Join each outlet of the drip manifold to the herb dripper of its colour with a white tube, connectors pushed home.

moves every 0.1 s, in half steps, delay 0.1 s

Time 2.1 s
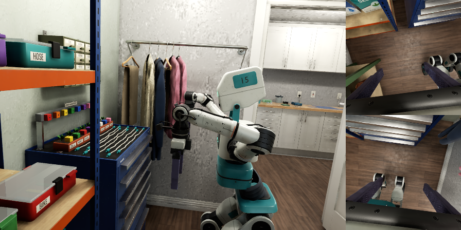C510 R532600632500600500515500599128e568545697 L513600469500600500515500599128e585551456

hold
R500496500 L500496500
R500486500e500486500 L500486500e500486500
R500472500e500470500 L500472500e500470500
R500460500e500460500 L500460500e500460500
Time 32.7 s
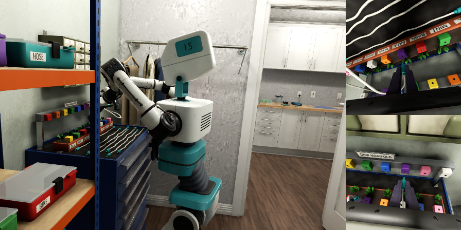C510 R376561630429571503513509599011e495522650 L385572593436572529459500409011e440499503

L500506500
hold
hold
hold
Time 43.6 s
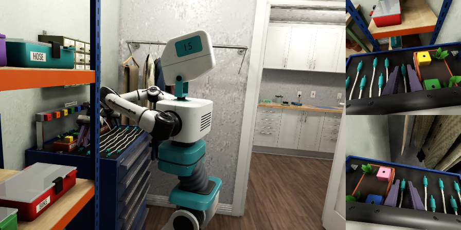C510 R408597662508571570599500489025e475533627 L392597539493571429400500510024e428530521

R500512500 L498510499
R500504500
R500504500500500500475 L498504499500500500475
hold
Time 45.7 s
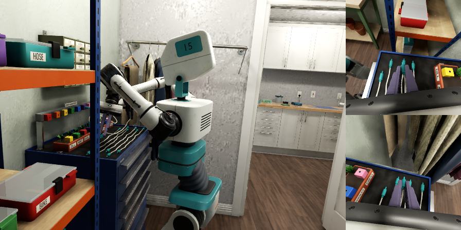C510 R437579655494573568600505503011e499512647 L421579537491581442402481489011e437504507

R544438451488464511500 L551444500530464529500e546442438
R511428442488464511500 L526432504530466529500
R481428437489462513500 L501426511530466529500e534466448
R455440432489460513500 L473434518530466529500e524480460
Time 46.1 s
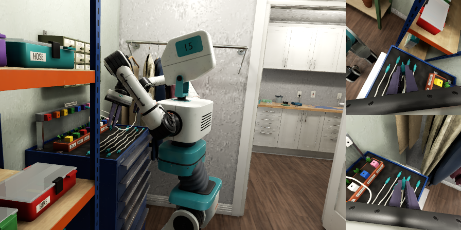C510 R443563642466576555593518533011e521505655 L430564538483590461418465455011e448490491

R436452428487458513500 L450444523528466530500
R424464426487458515500 L438456528528466530500
R417474426488458517500 L431468530530468531500
R415482427488456517500 L427478528529468533500
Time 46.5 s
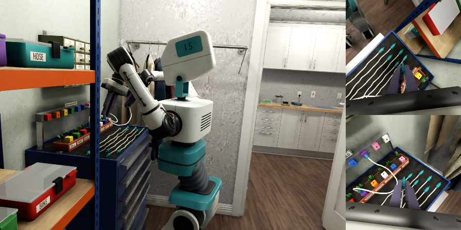C510 R427554626444575534576531557011e519506655 L417554544471592475442462428011e451487487

R414486429489456515500e477520505 L425482530529468533500e497502497
R414490431489458515500e472522503 L424486531530468531500e482512498
R412492430486458516500e467530504 L425492530530468531500e480514502
R411496432486458516500e463536504 L425498530530466531500
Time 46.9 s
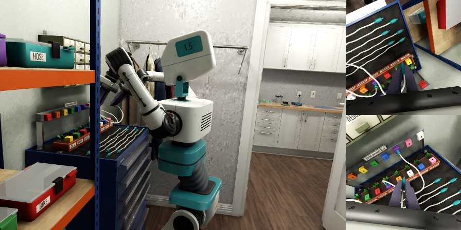C510 R408551611429570507551544574011e512511655 L401551550454588486471470409011e449489487

R412498437488458517500e456540500 L427502530530466531500e487510513
R411502438489458515500 L430516527530468531500e477518511
R412508443489460515500 L434532522530468531500e480518514
R415522457490470511500 L451550513526472528500
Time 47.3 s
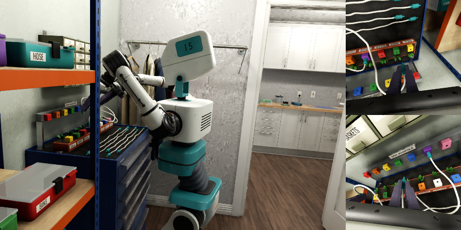C510 R391551599424563482524553581011e504517655 L387553556440579490497486401011e446491489

R422534474493480508500 L472566508521476524500e480518516
R432540488496490505500 L484572503514484515500e468530513
R443540500 L489570503e468530513
R456528506 L494556500
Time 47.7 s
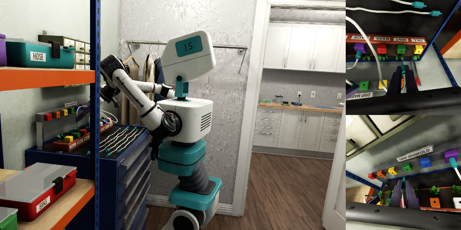C510 R374559594425558469511558581011e491529649 L380569557430571491513500401011e439497493

R466514506 L498540499500500500500
R482506502 L500522500
hold
hold
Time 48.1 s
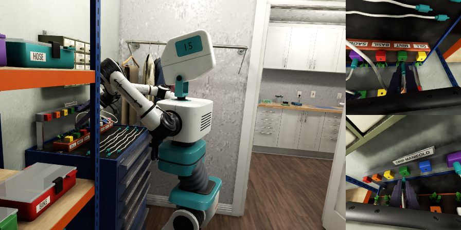C510 R369561595424558469511558581011e488531647 L380575557430571491513500401011e438499494

hold
hold
hold
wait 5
R491500501 L500508500
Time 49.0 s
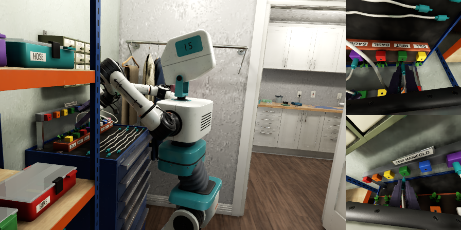C510 R369561595424558469511557581011e488531647 L380575557430571491513500401011e438499494

R484502503 L498514499e489514496
R485502501 L498516499e483520494
R487500502 L499514497e485518495
R487498502 L503512499
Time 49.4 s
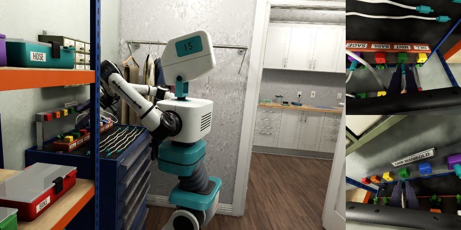C510 R366561596424558469511557581011e486532645 L380577557430571491513500401011e435502494

R484500503501500503500 L502518501
R475500506501502504500 L499534497500500494500
R463502511500504506500 L497550495497500489500
R458502513501506509500 L496558492498500487500
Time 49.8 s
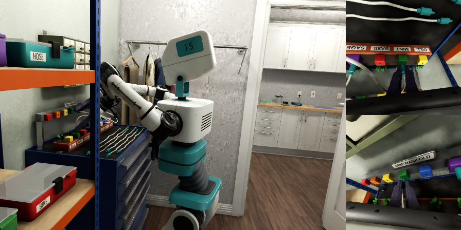C510 R365561596424558469511557581011e484533643 L380579557430571491513500401011e434503494

R450502517501508511500 L496564492497500484500
R450502517 L496558492
R457502515
hold
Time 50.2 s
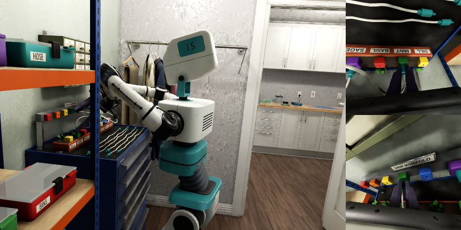C510 R363561596424557470511557581011e483534641 L380581557430571491513500401011e433505495

R459502514 L496556492499498485500
R471502511501504504500 L497540495499498489500
R485502508499500502500 L499522497500500494500
R495500503500500500500 L501506498501500496500
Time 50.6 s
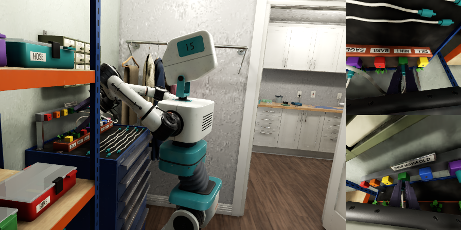C510 R363561596424557469511558581011e483534642 L380581557430570491513500401011e433504494

R504500499501500498500 L500494500500500500500
R505500497 L500490500
hold
hold
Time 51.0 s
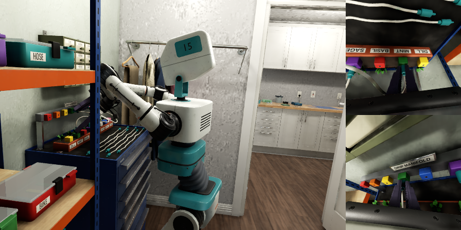C510 R363561596424558469511557581012e484533643 L380581557430571491513500401011e433504494

R505500497500498500513 L500490500501500503513
hold
hold
hold
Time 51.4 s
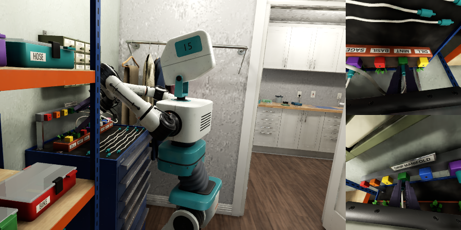C510 R363561596424558469510557581025e484533643 L380579557430571491513501401024e434504494

hold
hold
R508496503 L508498501
R521484507 L524480504
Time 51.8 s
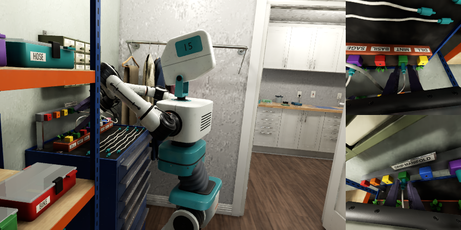C510 R364561596425558469510557581025e485533643 L381579557430571491513500401024e434503494

R535474516501504498500 L534466505494506494500
R545470522501508496500 L536462506486516485500
R553468524504516493500 L535462503480522477500
R558468528508526490500 L537460504474528470500
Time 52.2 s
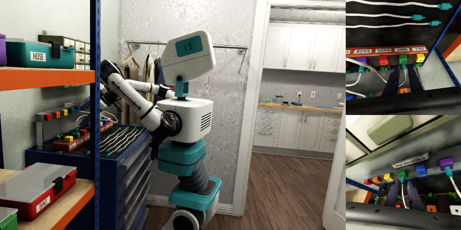C510 R373555600424560475517556581025e492526649 L388571558436577491502491400024e437500492

R565468532511534487500 L539456505473530468500
R571474541511540485500e539430492 L539458503473532468500
R571482551511542485500e537436489 L538462494472532470500
R569492557511542485500 L538470481472532470500
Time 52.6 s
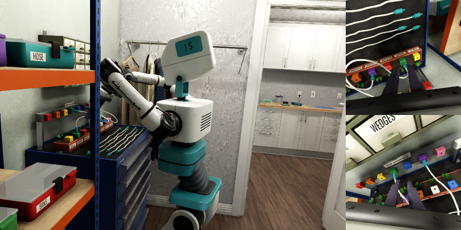C510 R388549609427568501545546576025e500512648 L397562558454588487475473407024e438499492

R568500561511540485500 L536480468473532468500
R565506564512540483500 L532490456473530468500
R562512565512542483500 L527500452472530470500
R561518565511542485500 L524508449470532469500e497504497
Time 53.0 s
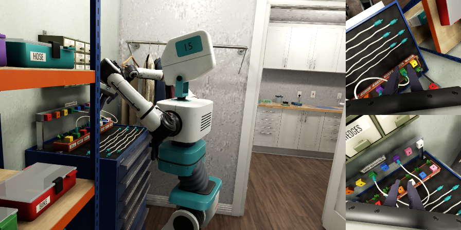C510 R403549623440575529571534562025e505505646 L404559550471593478447465423024e436500491

R554528567511542485500 L518514447470532469500e504496499
R548538565512540483500 L515520450472530470500e499502502
R540550562512540483500 L512530453473530468500e493508508
R531562557511542485500 L508540458471532467500e492510518
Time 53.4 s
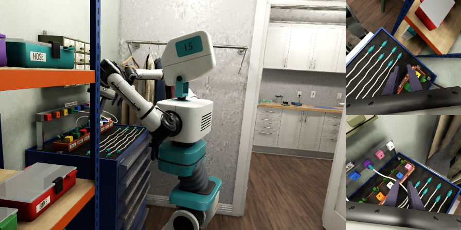C510 R413556635458577548588522542025e505504644 L407563540484592465425466443024e437500491

R521572551511542485500 L503546465473532468500e485518525
R512576546513540485500 L499550472472530470500
R506576540513538485500 L498552476472530470500
R500574532511536487500 L496554480472532470500
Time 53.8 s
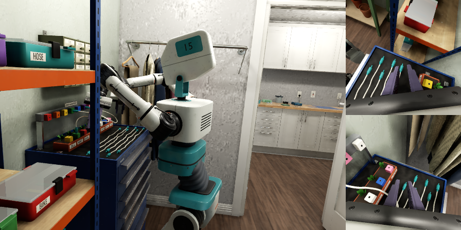C510 R417573647488574566599507511025e491510637 L408574532497584446406479473024e432507497

R498566525508530490500 L495554484474530470500
R496556520507524492500 L492552487474528470500
R495544515506516496500 L492546491480524477500
R496534511503508499500 L493540496488516485500
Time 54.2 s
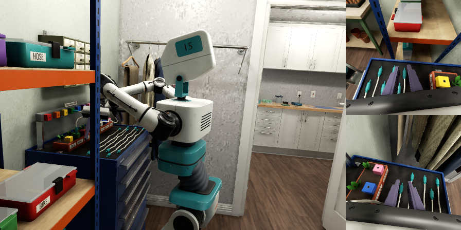C510 R417585652505571570600500492025e483519632 L406584529501574432400496494024e428514504

R498522506 L497526497494508494500
R499510502500500500500 L499510497
R500502500
L500500500
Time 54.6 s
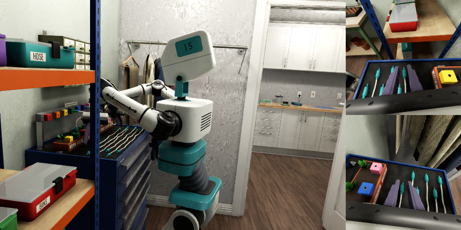C510 R416589653507571570600500490025e480523630 L406589528500571429400500500024e427519508

hold
R500510500 L502510501500504500500
R500528500 L502528501500510500500
R499540502 L502540501500510500500
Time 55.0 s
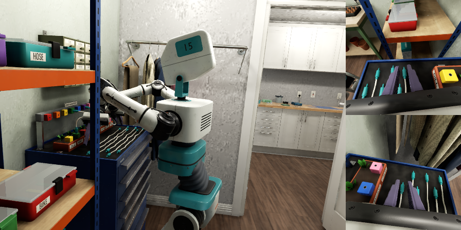C510 R416592653507571570600500490025e480524631 L406592529498571429400500503024e427520508

R497538501 L500540500
R500532500 L500534500
R501524498 L500524500
R501516498 L500516500
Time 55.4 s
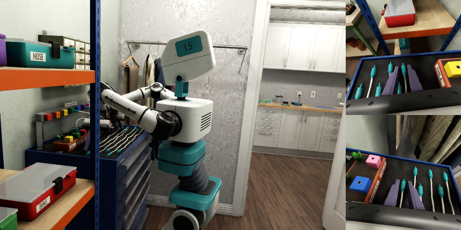C510 R416599653507571570600500490025e478528631 L406599528496571429400500505024e425523508

hold
hold
R500504500500500500476 L500504500500500500475
hold
hold
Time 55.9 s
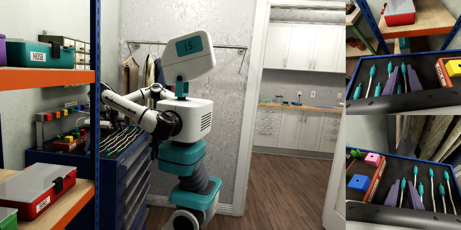C510 R417599653507570571600500490021e478528631 L406599529496570429400500505024e425524509

hold
hold
hold
hold
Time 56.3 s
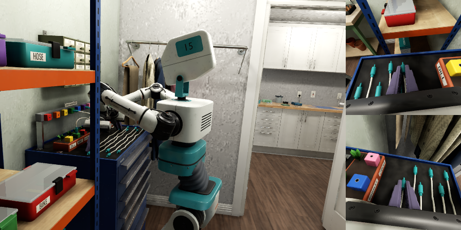C510 R417599653507570571600500490011e478528631 L406599529496570429400500505011e425524509

hold
R498482499 L498486499
R503458499e509470497 L502464501e511472493
R516436495 L512440502
R535428491 L525430502500502500500e523450495
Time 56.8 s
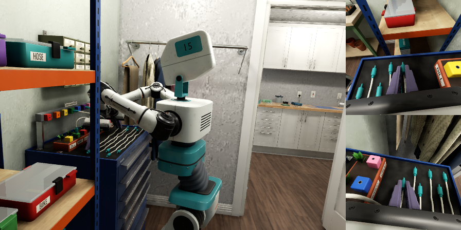C510 R416595653507571570600500490011e479525631 L406596529496571429400500505011e426521508

R556438489496502501500 L544436500499508497500e531438496
R578452486490506505500 L564448498495518496500e542434501
R588464483477512511500 L575458496491528495500e546436507
R587466479467516516500 L577460498490538492500e553438512
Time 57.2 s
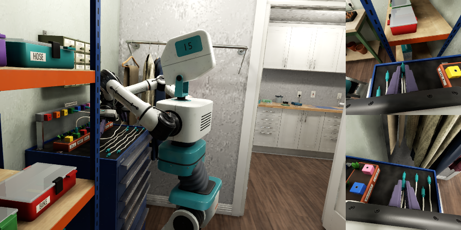C510 R431581649505575566599503488011e494511641 L418581528490569429401501516011e436505508

R570450473462518519500 L561446506491544490500e562434510
R548432465459520520500 L540426511489544490500e578430507
R512420458458520519500 L508418520489544490500e580436506
R479418455457520521500 L478420527487546489500e555460500
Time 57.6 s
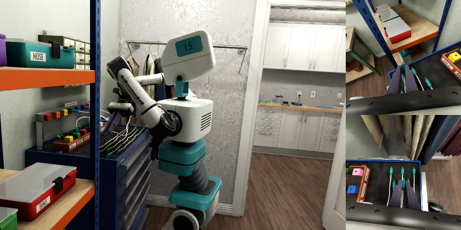C510 R443571644500589546596512475011e508507650 L429570529472565430410508543011e447494509

R449432451457520521500 L450436536487548489500e515488494
R427448446456520523500 L429454542488548492500e485508493
R413464445458520524500 L420468543488548492500
R410474447458520524500 L418476544488548492500
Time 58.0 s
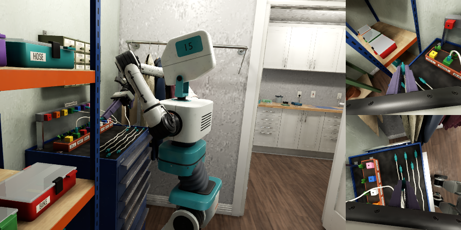C510 R434556633490598515588516456011e509506649 L420556537453562437432520570011e452489508

R408482448458518526500 L416484543490548492500
R405488449458518526500 L416488543490548492500
R403492449456520525500 L414492543490550492500e482510484
R405498449456520525500 L414496543488548492500e481510481
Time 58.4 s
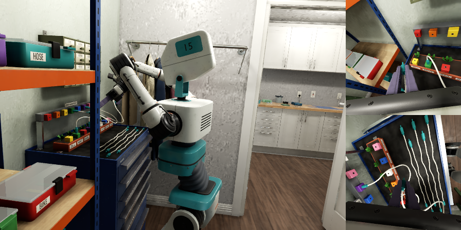C510 R414551622472595487578514439012e502510648 L401552546438561451462530587011e448492506

R406512454458520526500 L415502541488548492500e475514479
R412530462460518525500 L414508536490546492500e472518476
R436554478466516520500 L421522528492540493500
R462574494473512516500 L432534521494532494500
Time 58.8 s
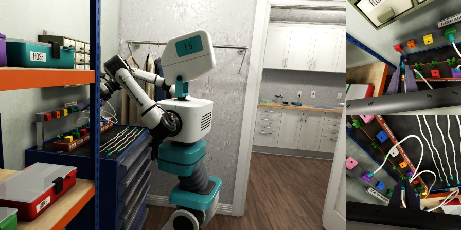C510 R393553612453580464566505425012e496519649 L383552555428562470496540592012e442496502

R481578500484506511500 L442538516497520497500
R489570501492502504500e505532516 L448534510
R494556500e500520506 L456524504
R498540499 L467514504
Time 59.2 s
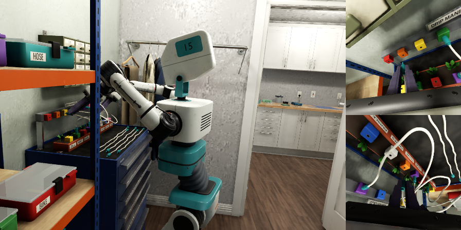C510 R387570611444571457561499421012e498531656 L368560559426564480512542590012e436503501

R502522501 L482506502
hold
R500500500
hold
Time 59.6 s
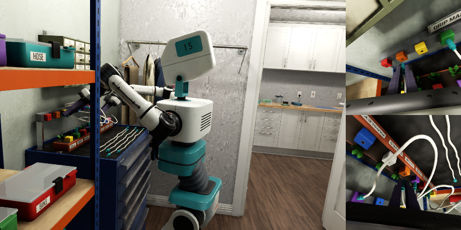C510 R387575611444571457561500421012e498533657 L364561559425564480512542590012e435504502

hold
hold
R500508500 L494500500
R500518500 L487502500
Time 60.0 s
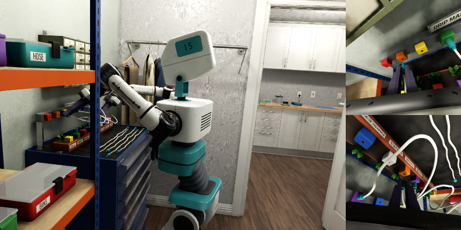C510 R387575611444571457561500421012e497533657 L364561559425564480512542590012e435504502

R499518502 L485502501
R499514502 L487500502
R500514500 L487498502
R502522501 L484498503
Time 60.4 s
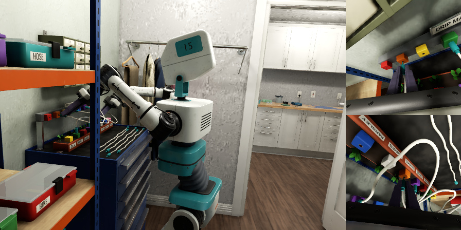C510 R387579611445571457561500421012e497535657 L361561560426564480512542590012e434505503

R501542504504500495500 L475500500499500504500
R500566506506500487500 L465500499501502509500
R502578507508500484500 L456502498501502509500
R501590509508500482500 L448502497501500509500
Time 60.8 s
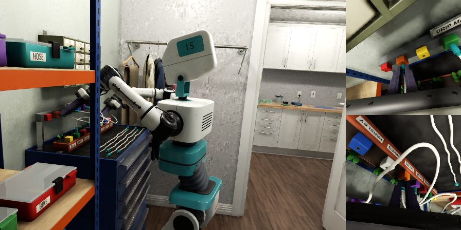C510 R387580611444571457561500421012e497536657 L359561560425563481512542590011e433507504

R501592509 L452502499
L453502497
hold
R502578507 L454502497
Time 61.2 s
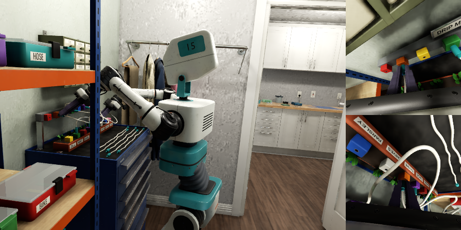C510 R387581611444570457561500421012e496537657 L358561560425563481512542590011e433507505

R502558507507500485500 L467500497500500506500
R501532504505500491500 L484500499499500504500
R499510502503500497500 L496500501500500500500
R500492500500500500500 L504498499501500498500
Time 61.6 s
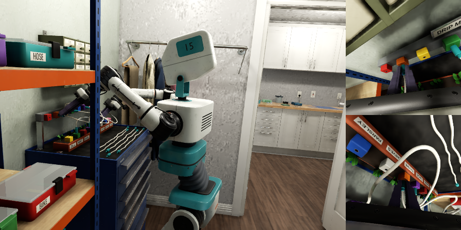C510 R387581611444570457561500421012e498537658 L358561560426564480512542590011e433506504

R498488499 L506498500
R498488499501500503500
hold
hold
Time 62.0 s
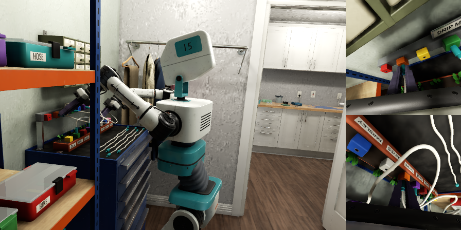C510 R387581611444571457561500421012e498536658 L358561560426564480512542590011e433506503

R498488499499500504513 L506498500498500499514
hold
R500488500
hold
hold
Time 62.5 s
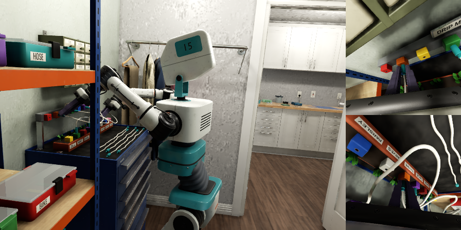C510 R387581611444571457561500421012e498536658 L359561560426564480512543590025e434506503

L502502501
R501504503 L502502501
R511490510 L516490503
R525470519503498499500e520478509 L532474505502496501500
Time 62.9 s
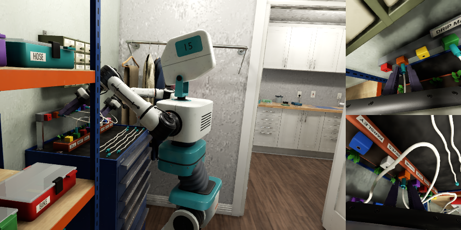C510 R387579612443570457561500421025e499535659 L360561560426564480512543590025e434505503

R536456525511494493500 L546464503503486503500
R539450528522490486500 L554462497507476504500
R540444532534486480500 L559464486509464505500
R545442536542482476500 L565466475510456508500e532476532
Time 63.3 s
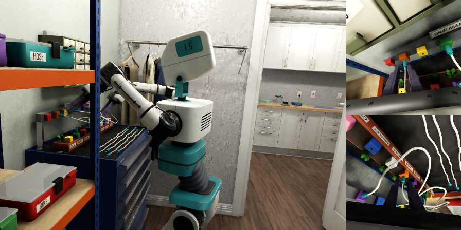C510 R394571616448576461564504423025e502529658 L369554561427563475503540592025e438502506

R550450546544482475500 L573474472511454510500
R552464558544482475500 L576484469512452508500
R552482566544480475500 L577498471512450508500
R552496570544480475500 L577510471510450508500e526490528
